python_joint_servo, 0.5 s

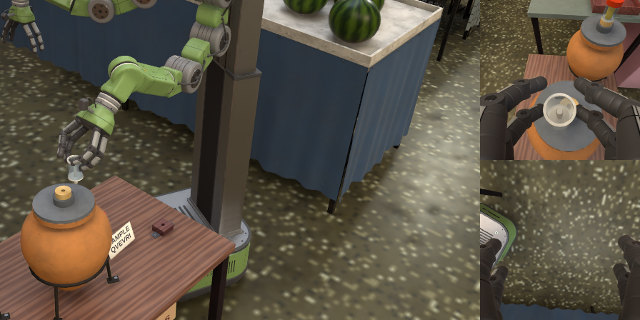R joints 32 17 34 60 129 141 151, 522 -451 328, 6 4 -100, 56 -83 0, 126, tips 18 -74 147, 18 74 147, -18 74 147, -18 -74 147. L joints 34 -2 59 62 29 -81 107, 618 527 460, 68 34 -65, 45 -89 0, 29, tips 19 23 147, 18 -22 147, -18 -24 147, -18 24 147. Torso joints 775. Base. Camera 936 1762 1344, -45 -69 -56, -87 49 10
right.servo_j([0.555, 0.299, 0.598, 1.043, 2.255, 2.463, 2.628])
right.gripper.move(0.126)
right.move_thumb(0.018, -0.074, 0.147)
right.move_index(0.018, 0.074, 0.147)
right.move_middle(-0.018, 0.074, 0.147)
right.move_ring(-0.018, -0.074, 0.147)
left.servo_j([0.589, -0.043, 1.021, 1.089, 0.508, -1.422, 1.868])
left.gripper.move(0.029)
left.move_thumb(0.019, 0.023, 0.147)
left.move_index(0.018, -0.022, 0.147)
left.move_middle(-0.018, -0.024, 0.147)
left.move_ring(-0.018, 0.024, 0.147)
torso.move(0.775)
base.move(0.000, 0.000, 0.000)

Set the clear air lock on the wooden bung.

right.servo_j([0.556, 0.296, 0.600, 1.044, 2.254, 2.465, 2.625])
left.servo_j([0.523, 0.056, 0.969, 1.005, 0.391, -1.359, 1.954])
left.move_index(0.018, -0.023, 0.147)
left.move_middle(-0.018, -0.010, 0.143)
left.move_ring(-0.018, 0.010, 0.143)
